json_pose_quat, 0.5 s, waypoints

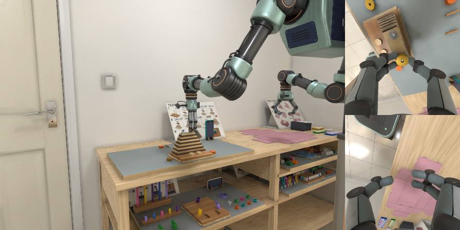R 422 -229 192, 0 0 -100, 87 50 0, 35, tips 0 -26 130, 12 26 131, -12 25 131. L 439 391 154, 0 0 -100, 96 -26 0, 23, tips 0 21 146, 12 -19 147, -12 -19 146. Base. Camera -496 835 326, 93 -34 -10, -34 -94 -2
{"right": {"position": [0.422, -0.229, 0.192], "rotation": [0.000, -0.502, -0.865, 0.001], "gripper": 0.035, "thumb": [0.000, -0.026, 0.130], "index": [0.012, 0.026, 0.131], "middle": [-0.012, 0.025, 0.131]}, "left": {"position": [0.439, 0.391, 0.154], "rotation": [0.001, -0.795, -0.607, -0.001], "gripper": 0.023, "thumb": [0.000, 0.021, 0.146], "index": [0.012, -0.019, 0.147], "middle": [-0.012, -0.019, 0.146]}, "base": [0.000, 0.000, 0.000]}

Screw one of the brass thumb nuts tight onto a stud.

{"right": {"index": [0.012, 0.025, 0.131]}, "left": {"position": [0.438, 0.392, 0.152], "rotation": [0.001, -0.909, -0.417, 0.001], "gripper": 0.006, "thumb": [0.000, 0.019, 0.145], "index": [0.012, -0.013, 0.146], "middle": [-0.012, -0.013, 0.146]}}
